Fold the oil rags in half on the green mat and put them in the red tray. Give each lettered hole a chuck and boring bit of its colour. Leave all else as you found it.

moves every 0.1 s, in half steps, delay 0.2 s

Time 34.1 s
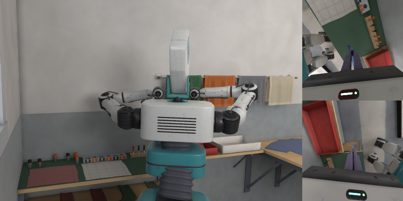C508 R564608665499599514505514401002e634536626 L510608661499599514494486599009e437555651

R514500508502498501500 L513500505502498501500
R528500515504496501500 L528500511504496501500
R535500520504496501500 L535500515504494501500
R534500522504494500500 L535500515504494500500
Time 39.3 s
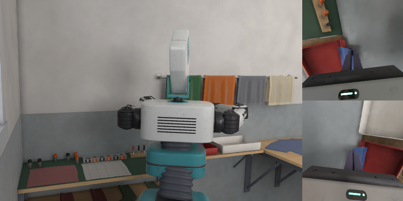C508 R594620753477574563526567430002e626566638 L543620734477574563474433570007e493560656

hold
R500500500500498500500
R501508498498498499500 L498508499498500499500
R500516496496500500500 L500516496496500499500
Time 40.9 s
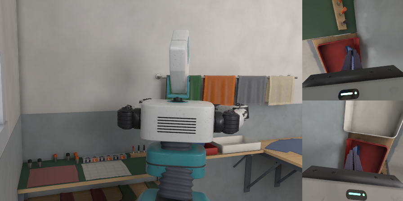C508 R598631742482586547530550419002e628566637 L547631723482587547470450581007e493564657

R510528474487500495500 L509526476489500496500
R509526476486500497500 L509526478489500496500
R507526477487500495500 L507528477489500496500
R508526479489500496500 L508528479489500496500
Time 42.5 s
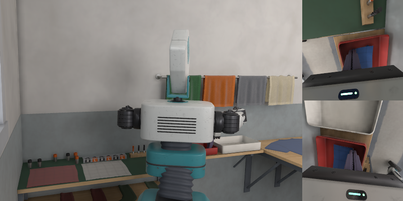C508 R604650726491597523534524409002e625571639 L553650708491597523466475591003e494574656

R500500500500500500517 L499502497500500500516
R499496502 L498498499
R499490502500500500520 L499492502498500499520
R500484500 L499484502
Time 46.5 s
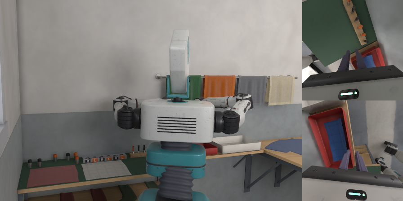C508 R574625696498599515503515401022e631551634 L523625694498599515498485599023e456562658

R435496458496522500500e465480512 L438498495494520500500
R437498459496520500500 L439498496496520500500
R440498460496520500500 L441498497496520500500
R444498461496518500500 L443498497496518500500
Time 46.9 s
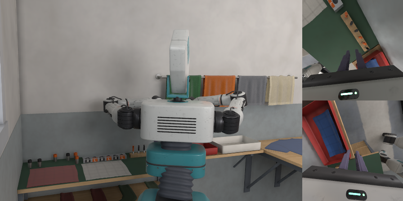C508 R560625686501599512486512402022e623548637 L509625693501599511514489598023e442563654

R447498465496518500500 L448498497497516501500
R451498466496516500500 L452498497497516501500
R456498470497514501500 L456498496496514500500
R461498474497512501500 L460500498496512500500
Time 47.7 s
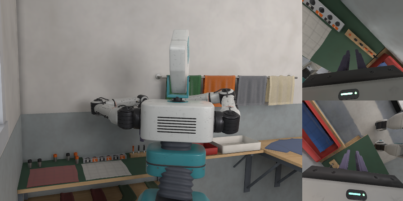C508 R540624672503600507464507407022e608545641 L489624692503600506536493593023e426564645

R500500500500500500500
B500500501
R500500500 B500500506
B500500516
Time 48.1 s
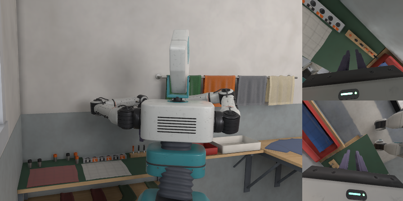C508 R540624672503600506464507407022e608545642 L488624692502600506536493593023e426563645

B500500529
R498500499 L497500501 B500500540
B500500550
R498500499 L498500499 B500500558
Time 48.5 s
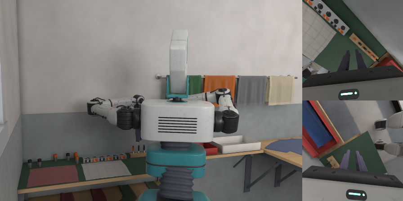C508 R535624672502600506468507405022e604545645 L482624690502600506532493595023e422563640

B500500565
L499500497 B500500570
B500500574
R498500499 B500500576
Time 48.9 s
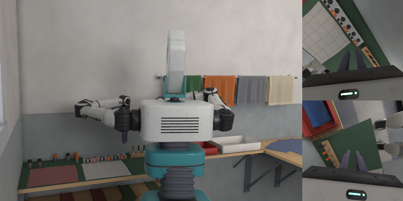C508 R512624671501600507488507401022e588545657 L457624678501600507512493599023e410563619

L500500500 B500500576
R500500500 B500500573
B500500569
B500500563
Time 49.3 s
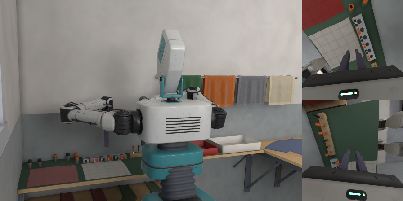C508 R487624664500600507511507401022e564545668 L433624657499600507489493599023e400563590

B500500556
B500500547
B500500537
R501500503 L501500503 B500500526
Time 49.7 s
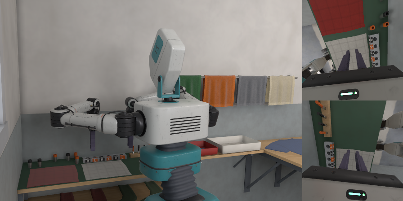C508 R471624655499600507528507404022e543545672 L418624640498600507472493596023e397564564

B500500514
R502500501 L501500503
R502500501
hold
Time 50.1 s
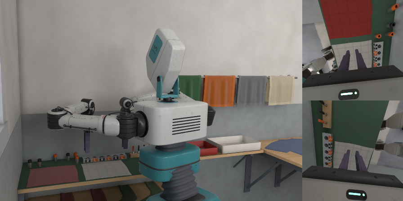C508 R463624650498600506536507407022e534545673 L412624630498600506464493593023e398564553

hold
hold
R495502513 L495502513
R488506525498500499500 L488506525498500499500
R485512533496500499500 L483512532
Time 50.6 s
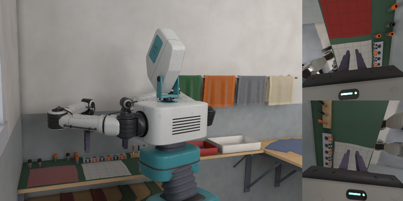C508 R464624650498600506536507407022e534545673 L412624630497600506464493593023e398563553

R485514535 L483514534496500499500
R484516537498500499500 L484516537
R483520538496500499500 L482518540498502499500
R483524538 L480522540496502499500
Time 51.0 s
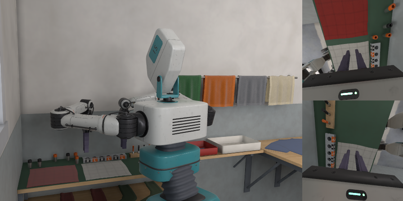C508 R461626657499600505536505407022e533548674 L409626637499600504464496593023e399564560

R484526537498502499500 L483526538
R485528535496502500500 L486530535497500501500
R487530534496500500500 L485530533497500501500
R489532530 L488532532
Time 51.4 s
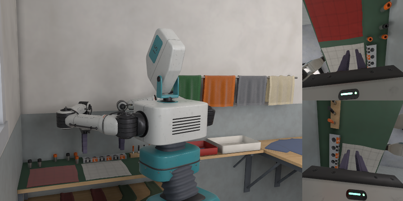C508 R457631665500600502535502406022e531553673 L405631645500600501465499594023e403566569

R490534526 L489534528500500500500
R491536522 L491534522
R493536519 L492534521
R494532515 L494532517
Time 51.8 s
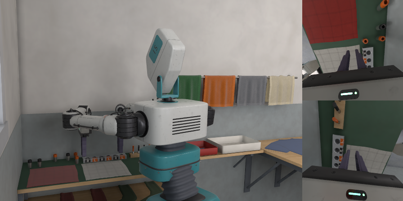C508 R454638672500600500535500406022e528559673 L402638652500600500465500594023e407569577

R496526511 L495528513
R498516506 L498516506
hold
L500498500
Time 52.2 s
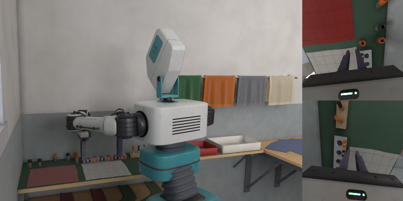C508 R453645675500600500535500406022e527563672 L401645656500600500465500594023e410573582

hold
R499500502 L499500502
R501506503 L501506503
R504512501 L502512505
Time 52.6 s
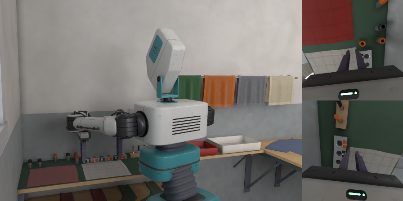C508 R453646675500600500535500406022e527563672 L401646656500600500465500594023e410573582

R504516501501500498500 L502518505
R504520501 L500520504
R502522501 L499522502
R500522500 L500522500
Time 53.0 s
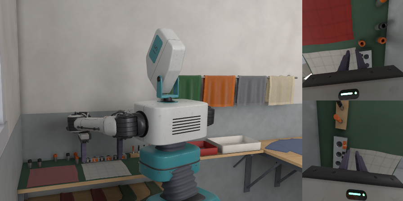C508 R453648676500600500535500406022e527565672 L401648657500600500465500594023e411574583

R498518499 L500520500
R500516500 L500516500
hold
L500506500
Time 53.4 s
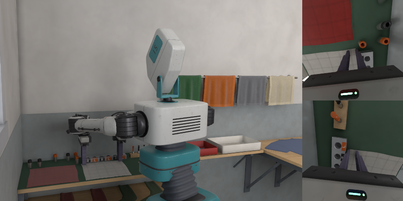C508 R453653676500600500535500406022e526567671 L401653657500600500465500594023e412576583

R500504500
hold
R500504500500500500496 L500506500500500500496
hold
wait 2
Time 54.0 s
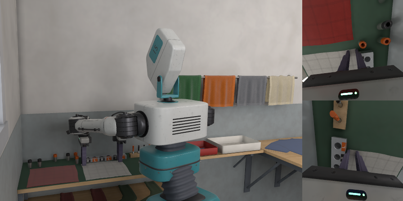C508 R453653676500600500535500406022e526568671 L401653657500600500465500594023e412576583

R500504500500500500496 L500506500501500498496
hold
R501504498500500500496 L501506498500500500495
R501504496 L501506496
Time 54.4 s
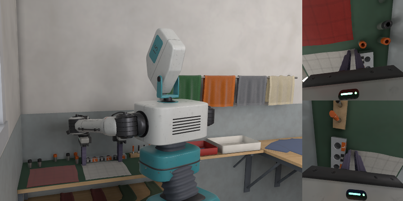C508 R454653676500600500535500406015e526568671 L401653657500600500465500594015e412577583

R501504496500500500497 L501506496500500500497
L502506494
R501504496498500499497 L502506494498500499497
L502506494
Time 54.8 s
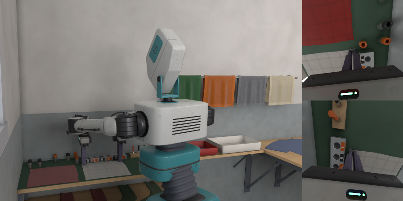C508 R454653675500600501535501406006e526567672 L401653657500600501465499594006e411577583

R501504496 L502506494
R502504494 L503506493
R503504493 L501506492
R503504493 L501506492
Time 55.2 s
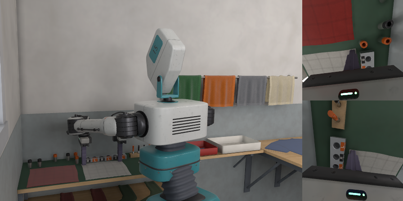C508 R454653675500600500535500406000e527567672 L401653656500600501465499594000e411576582

L501506492
hold
hold
R501504496
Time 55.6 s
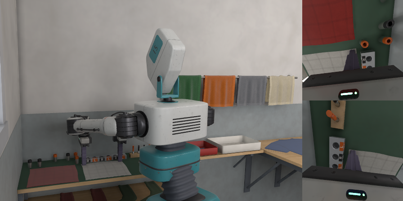C508 R454653674500600500535500406000e527567672 L402653656500600501465499594000e410576581

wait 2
R503494497 L500496494
R503486497 L500486494
R503478499 L501480498
R503478499500500500510 L502478501500500500510
R504482495 L501482496
R504488489500500500522 L502488488500500500522
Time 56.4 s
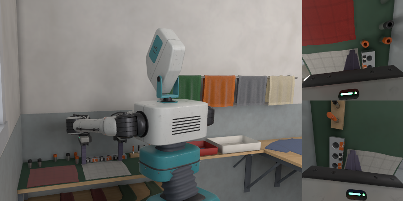C508 R455651674500600500535500406000e528566673 L402651655500600500465500594000e410575581

R505490481 L508490479
R508490473500500500513 L511490472500500500531
R513492466 L512492464
R514494463500500500505 L513494460500500500505
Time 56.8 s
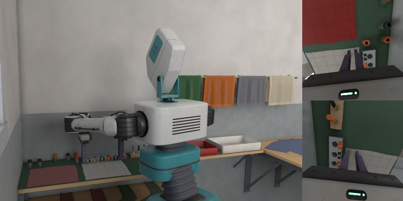C508 R456648672500600500535500406022e529563673 L402648653500600500465500594015e408574578

R515498461 L514496463
R514500463 L514500465
R514504463e498490499 L514504463
R512506462 L513506460
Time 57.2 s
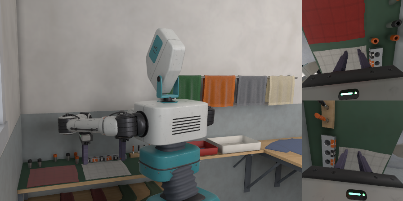C508 R459646663500600500535500406040e531561675 L406646645499600501465499594040e403573569

R512506464 L512508462
R511508470 L512510468
R508510479 L509512478
R505514487 L505512487
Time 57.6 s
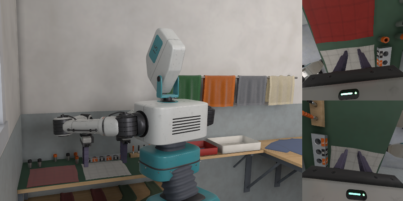C508 R461647656500600500535501406040e531559675 L408647637499600501465499594040e400573561

R503518493 L502516494
R501520498 L501520498
R500520500 L500522500
R500518500 L500520500
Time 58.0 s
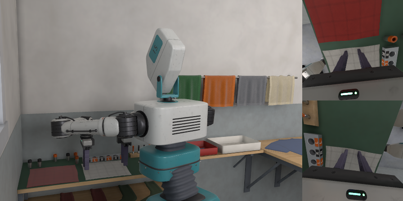C508 R463650652500600500535500406040e531561675 L410650633500600501465499594040e399574559

R500512500 L500512500
hold
hold
R500504500501500498494 L500506500501500498494
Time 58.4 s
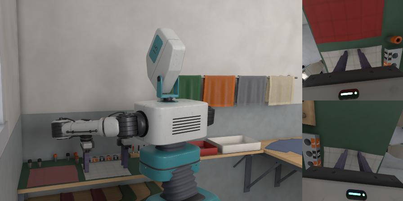C508 R463653652500600500535500406040e531562674 L410653633500600500465500594040e400576559

hold
hold
hold
hold
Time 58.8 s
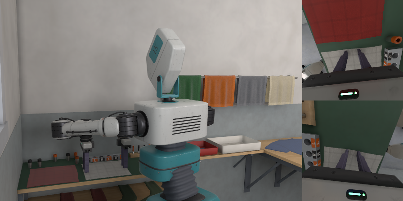C508 R463653652501600500535500406034e530562674 L410653633500600501465500594039e400576559

hold
R499504502500500500495 L499506502500500500494
hold
hold
hold
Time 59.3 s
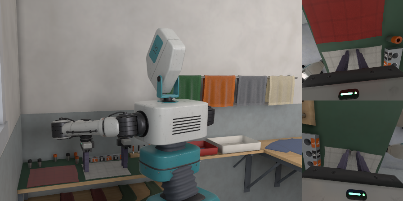C508 R463653652500600500535500406029e530562674 L410653633500600500465500594029e400576559

R499504502500500500494 L500506500500500500495
hold
hold
hold
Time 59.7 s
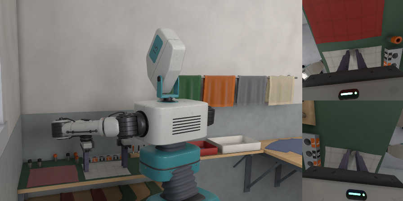C508 R463653652500600500535500406024e530563674 L410653633500600500465500594024e400576559

R499504502500500500495 L500506500500502500495
hold
hold
hold
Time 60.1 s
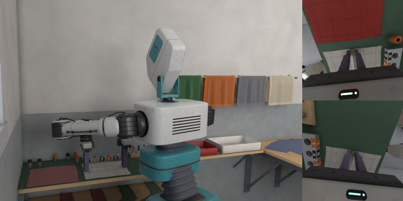C508 R463653652500600500535500406019e530563674 L410653633500600500465500594020e400576559

R500504500500500500495 L500506500500500500494
hold
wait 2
R499504502500500500495 L500506500501500498495
hold
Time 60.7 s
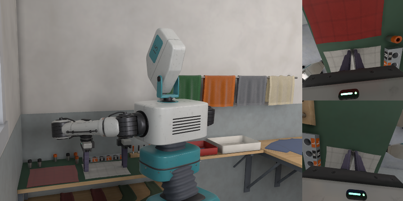C508 R463653652500600500535500406014e530563674 L410653633499600500465500594014e400576559

hold
hold
R500504500500500500497 L500506500498500499497
hold
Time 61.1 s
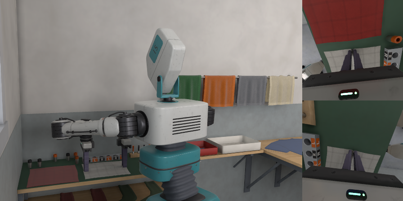C508 R463653652500600500535500406010e530563674 L410653633500600501465499594009e400576559

R502504501498500499503 L500506500500500500504
hold
R500504500501500498495 L500506500500500500495
hold
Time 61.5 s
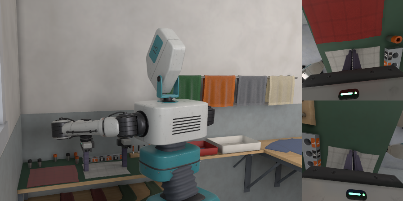C508 R463653652500600500535500407004e531563674 L410653633500600500465500594003e400576559

hold
hold
hold
hold
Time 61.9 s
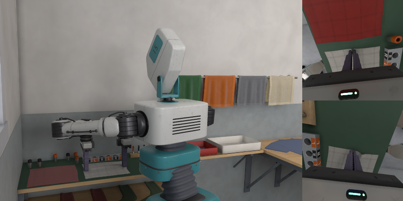C508 R463653652500600501536500407002e530563674 L410653633500600500465500594005e400576559

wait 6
R502494501 L500496500
R502484501 L500484500
R500474500 L499474502
R500468500 L500468500
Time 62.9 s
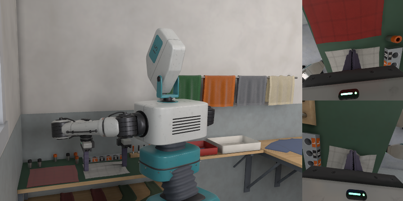C508 R463653652500600500536500407002e530562674 L410653633500600500466500594002e400576559

R499464502 L498466499
R499464502 L497464501
R499462502 L499462502
R499460502 L499460502
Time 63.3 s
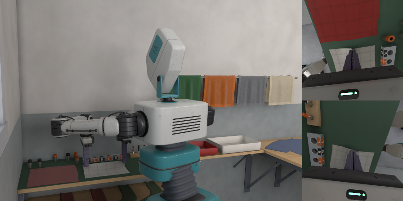C508 R463645652500600500536500407002e531559675 L410646633500600500465500594002e399573559

R499460504500502500500 L498458506
R497458507502502501500 L497458507502500501500
R496458516 L496458511
R493458519502500501500 L495458513502498501500e500476506
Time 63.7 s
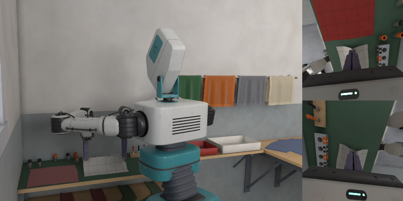C508 R463636653500600501535500406002e532554675 L410637634500600501465500594002e399570559

R492462521504500501500 L494462517504500501500
R492466521 L493466519
R493470523504500500500 L492470521504500501500
R491474524504500501500 L491474522
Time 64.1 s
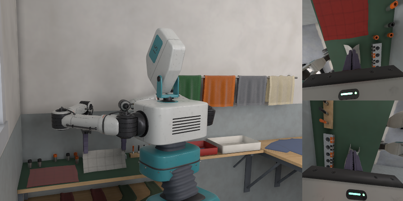C508 R461628656499600502535502406002e533550674 L409629637499600503465497594002e399565560

R491478524504500501500 L491478524504500501500
R493482525504500501500 L491482524504500501500
R491484522504500501500 L491484524503500503500
R492488521 L492488521503500503500
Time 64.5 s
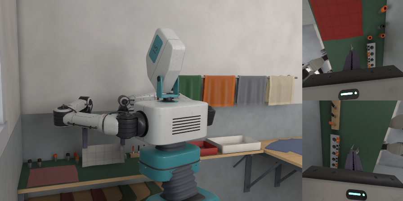C508 R459622662498600505535505406002e533547674 L407622642499600505465495594002e401563564

R495494513 L495494513
hold
hold
hold
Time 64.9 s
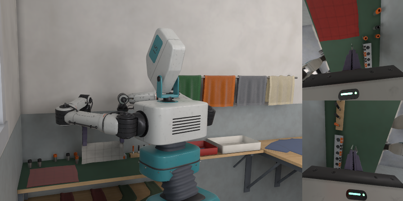C508 R458620666498600506535507406002e533547673 L405620646497600507465493594002e402562567

hold
hold
hold
hold
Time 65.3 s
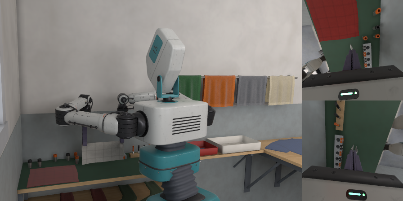C508 R458620665498600506535507406002e533547673 L405620646497600507465493594002e402562567

hold
R501508498502500501500 L501506498
R501514496 L501514496502500501500
R503516493504500501500 L503518493
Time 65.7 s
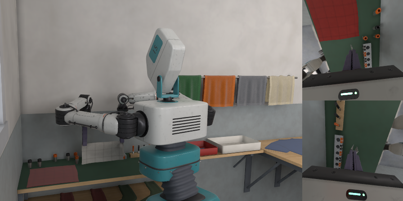C508 R458620665498600506535507406002e533547673 L405620646497600507465493594002e402562567

R504516491 L504516491504500500500
R505516487504500501500 L505514487504500500500
R506514485504500501500 L504514484504500501500
R507512481506500502500e501492498 L505512481504500501500
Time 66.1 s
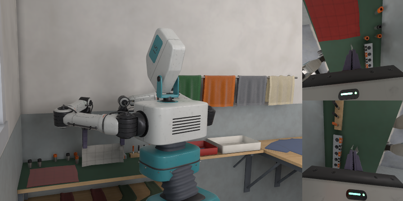C508 R458623664497600509535509407002e533547674 L406624644497600509465490593002e401563564

R509512478506500502500e500488496 L509512478506500502500
R509514478504500501500 L509514478506498502500
R509516478504500500500 L509516478504500501500
R509518478506500500500 L509518478504500501500
